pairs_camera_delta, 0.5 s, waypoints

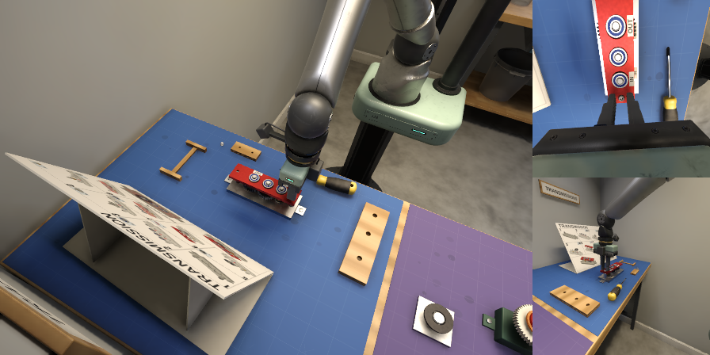R 64 31 698, -5 62 79, 43 -70 57, 17. Camera 1496, 5 -61 -79

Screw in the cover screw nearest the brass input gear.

position x=+0 y=+1 z=+2 rotation rx=+0.3 ry=-3.0 rz=-3.9 grip=-17
